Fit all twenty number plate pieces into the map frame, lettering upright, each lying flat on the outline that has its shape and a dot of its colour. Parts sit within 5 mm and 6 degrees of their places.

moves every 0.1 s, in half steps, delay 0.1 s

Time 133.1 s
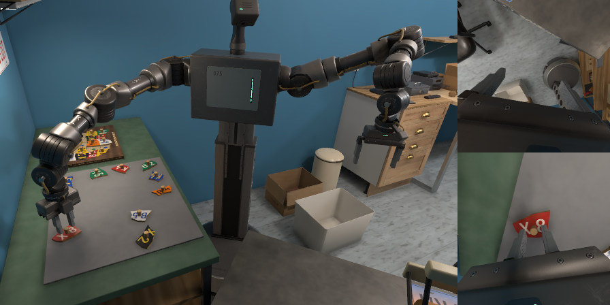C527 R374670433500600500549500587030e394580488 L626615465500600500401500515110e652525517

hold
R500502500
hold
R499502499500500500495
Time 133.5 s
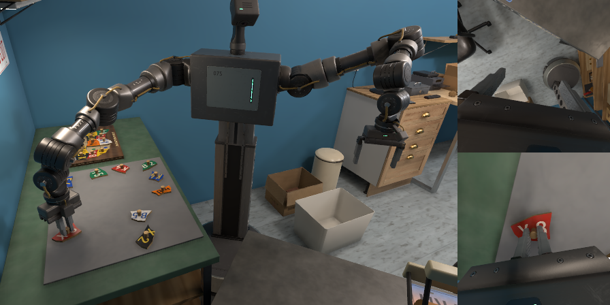C527 R374672433500600500549500587014e396582487 L626615465500600500401500515110e652525517

hold
hold
hold
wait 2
R500486500
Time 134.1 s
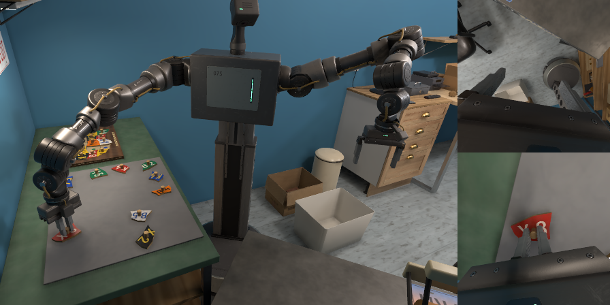C527 R374672433500600500549500587014e396583487 L626615465500600500401500515110e652525517

R499472501
R497454506500498500500
R497448514
R489450528500496500500
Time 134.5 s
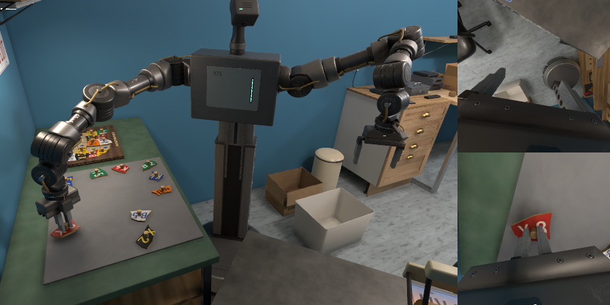C527 R373666434499600500548500588014e393579488 L626615465500600500401500515110e652525517

R482464544500494500500
R471478567500490500500e416466572
R464488585500488497500e412464584
R457496609500484497500e406470601
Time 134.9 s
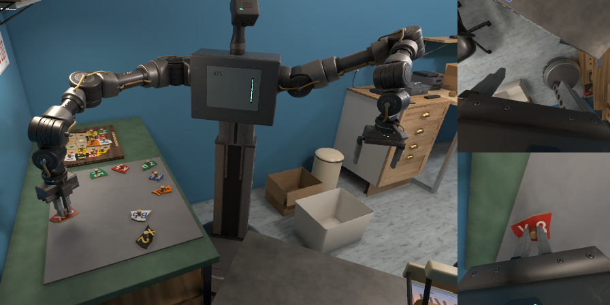C527 R369660444499600500544501590014e379571499 L626615465500600500401500515110e652525517

R455498621500482497500 Le503504500
R450500628501480499500
R449502629501482499500
R448498628500482500500e445490622 Le499498501
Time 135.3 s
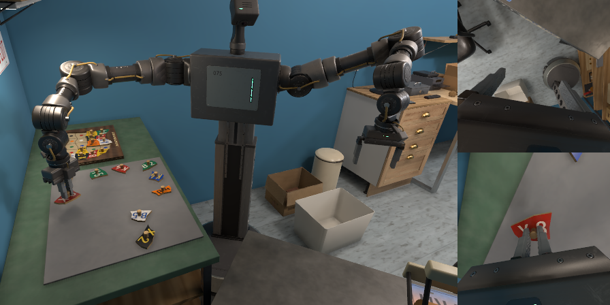C527 R360659468500600500532500595014e361568521 L626615466500600500401500515110e652525517

R449500626500480500500
R451500631501480499500
R448500631501480499500
R449500629500482500500
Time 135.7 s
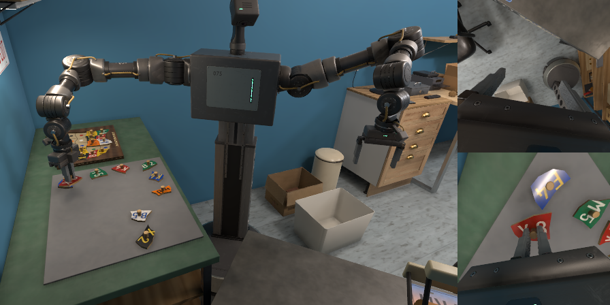C527 R350659494500600500519500598014e351567547 L626615465500600500401500515110e652525517

R448500628501482501500
R448500631501480501500
R449500629500480500500
R449500629500482500500
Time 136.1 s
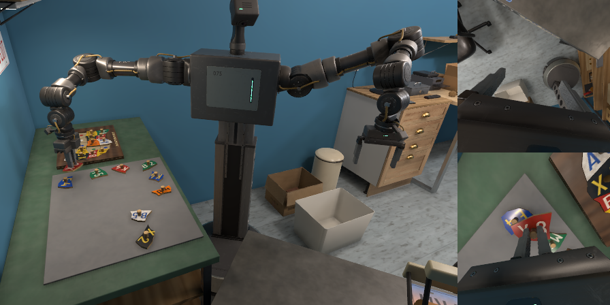C527 R340659520500600500505500600014e349569573 L626615465500600500401500515110e652525517

R449500629500482500500
R449502629501480499500e524484596
R449500626501480501500e524460582
R446498629501480501500
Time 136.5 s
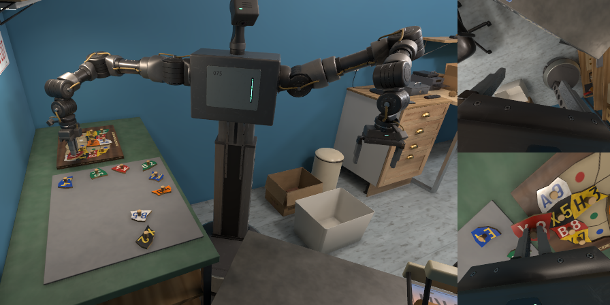C527 R330660547501600500492500600014e353570595 L626615466500600500401500515110e652525517

R448498628500480500500
R448500631500482500500
R448500631501482501500
R448500631501480501500e520486539
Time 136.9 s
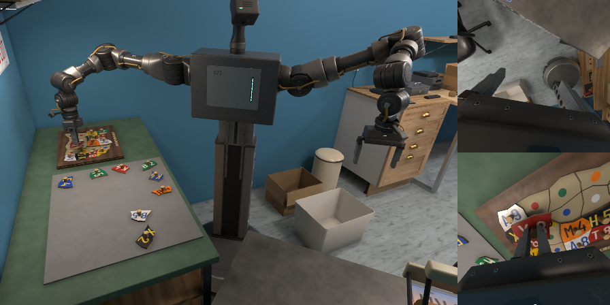C527 R318659576500600500477500597014e360562611 L626615466500600500401500515110e652525517

R449498626500480500500
R450500625500482500500
R450500625500482500500
R455502612500482503500
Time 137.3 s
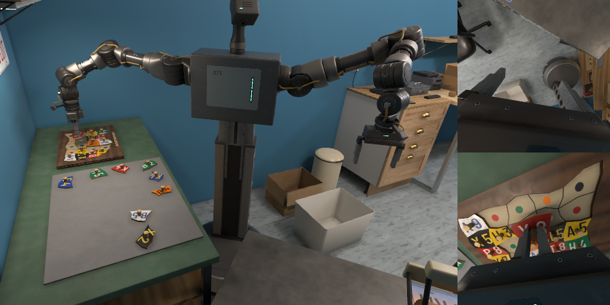C527 R308659602501600500464501593014e361560613 L626615465500600500401500515110e652525517

R460506598500484503500
R470514577501488501500
R477520555500492500500
R485528533501494501500
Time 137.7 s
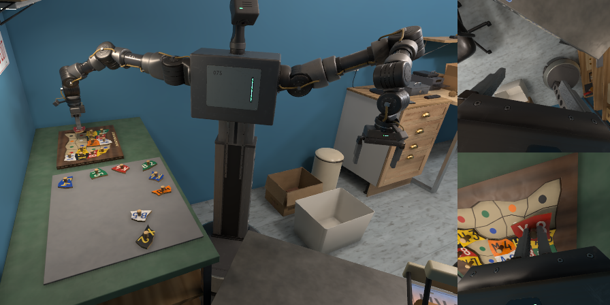C527 R302662619500600499456501590014e359564610 L626615466500600500401500515110e652525517

R492534520
R497530509
R499520504
R500510500
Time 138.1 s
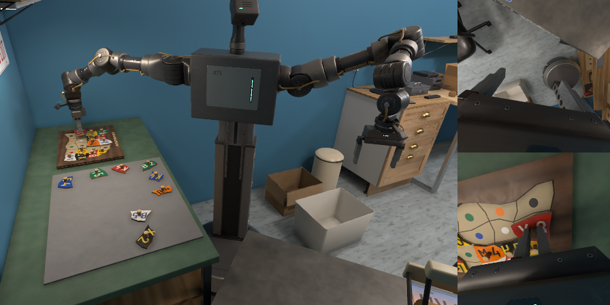C527 R301667621500600500455500589014e358568608 L626615465500600500401500515110e652525517

hold
hold
R500500500
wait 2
R500500500
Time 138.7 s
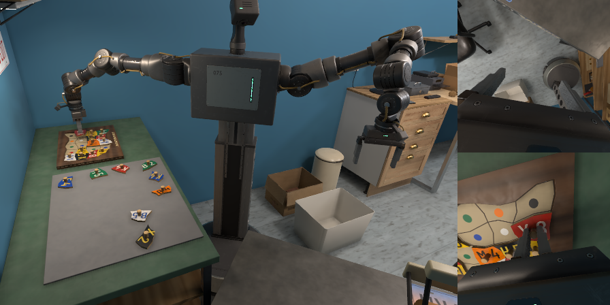C527 R301668621500600500455500589014e358570608 L626615465500600500401500515110e652525517

R500504500
R501508499
R500512500
R503512503
R503510506
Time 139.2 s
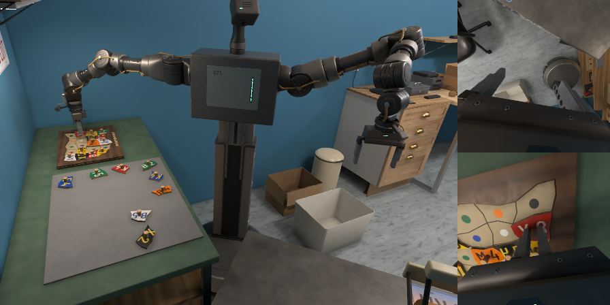C527 R301670621500600500455500589014e358571607 L626615465500600500401500515110e652525517

hold
hold
hold
hold
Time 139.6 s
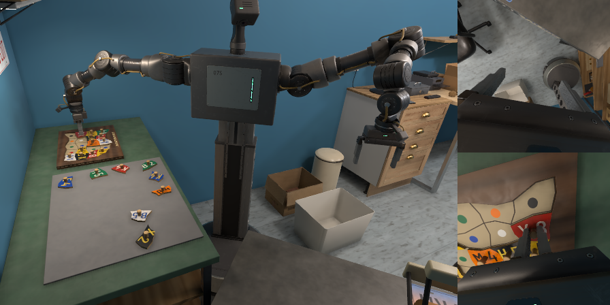C527 R301671622500600500455500589014e358571608 L626615465500600500401500515110e652525517

R500502500500500500516
hold
hold
hold
hold
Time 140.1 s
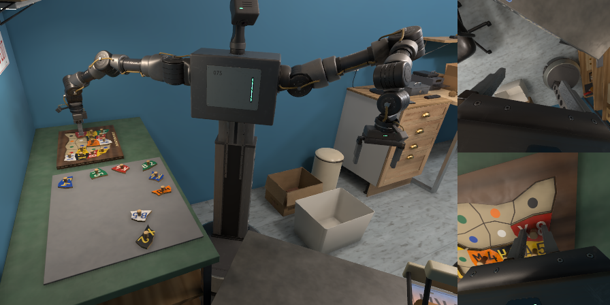C527 R301671622500600500455500589030e358572608 L626615465500600500401500515110e652525517

R501498501
hold
hold
hold
R500492500
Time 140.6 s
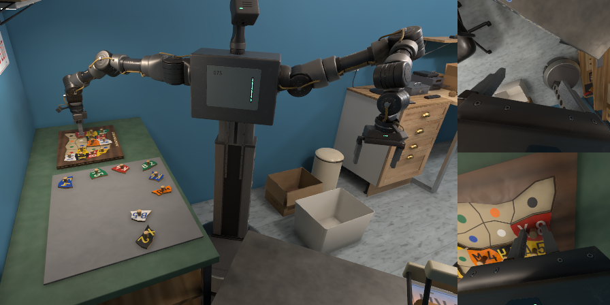C527 R301671622500600500455500589030e358571608 L626615465500600500401500515110e652525517

R500482500
R504472496e504484513
R508466489
R518470476
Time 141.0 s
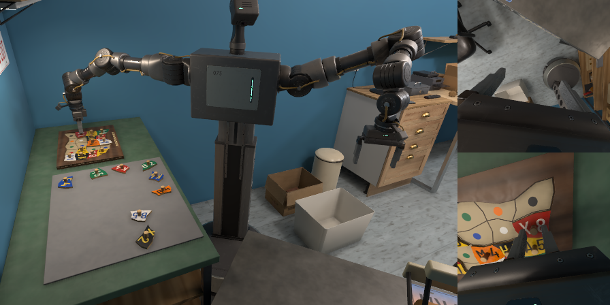C527 R301667621499600500455500589030e359569609 L626615465500600500401500515110e652525517

R528476463
R543486439499500499500
R556492420
R567496406
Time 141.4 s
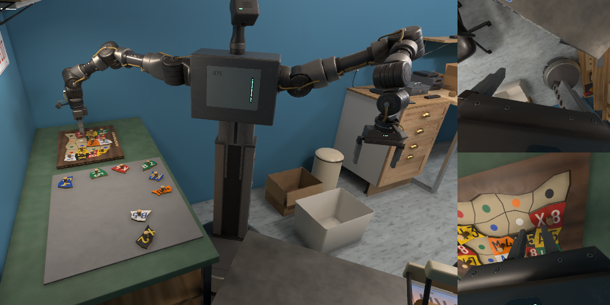C527 R308663612500600500455500589030e362563615 L626615465500600500401500515110e652525517

R575498397
R581500389e510500515
R584502386e500510500
R585502385e493512490
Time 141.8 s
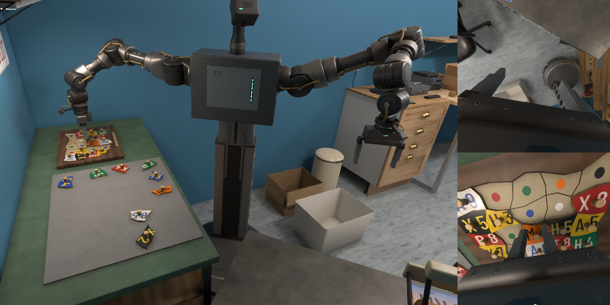C527 R323662591499600500455500589030e366560620 L626615465500600500401500515110e652525517

R585500385e484512476
R584500386e477514463
R586500386e470516445
R588502384e465520435
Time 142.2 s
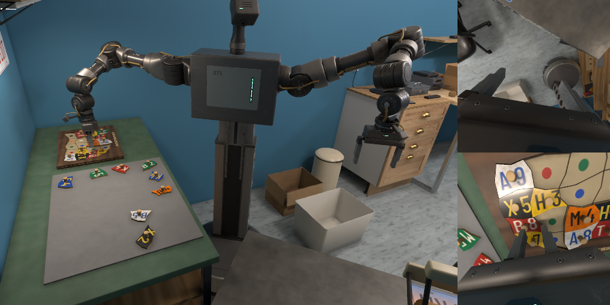C527 R340662568499600500455500589030e363562617 L626615465500600500401500515110e652525517

R586500386
R586500386
R586500389
R589502389
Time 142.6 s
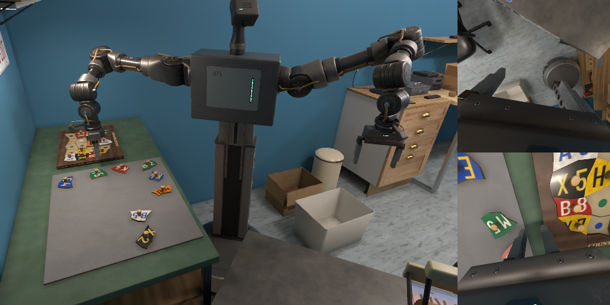C527 R357662544499600500455500589030e355566601 L626615465500600500401500515110e652525517

R589500389
R586500389
R586500389
R589500389e505516343
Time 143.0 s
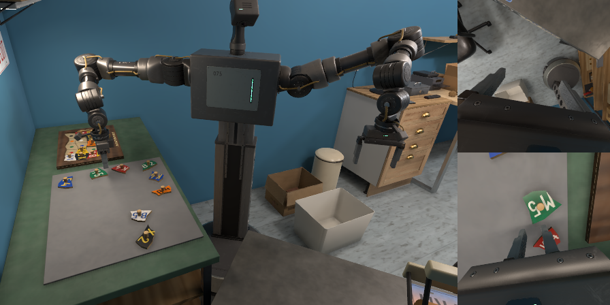C527 R376663519500600500455500589030e349572568 L626615465500600500401500515110e652525517

R588500390
R588498390e531502346
R592500392e546488341
R589498392e559482348
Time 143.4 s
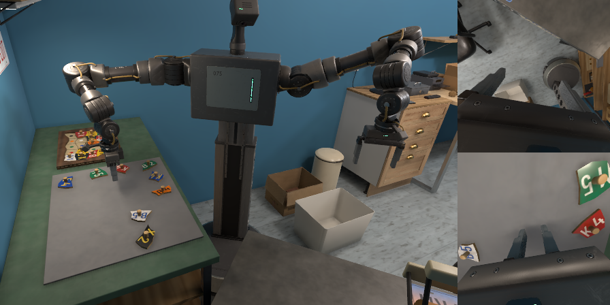C527 R395663496500600500455500589030e355572536 L626615465500600500401500515110e652525517

R589498392500500500500e568488359
R589500394e576484370
R587502397e582484382
R580502404
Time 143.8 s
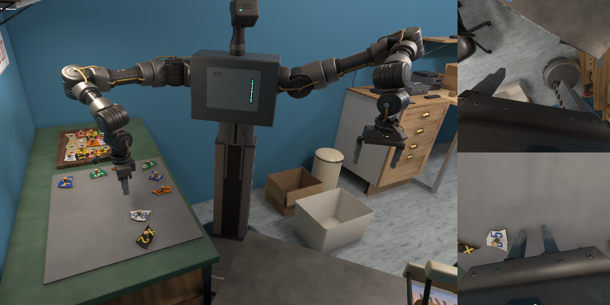C527 R410663477500600500455500589030e365570515 L626615465500600500401500515110e652526518

R571508419
R556510437
R541510453
R522510471
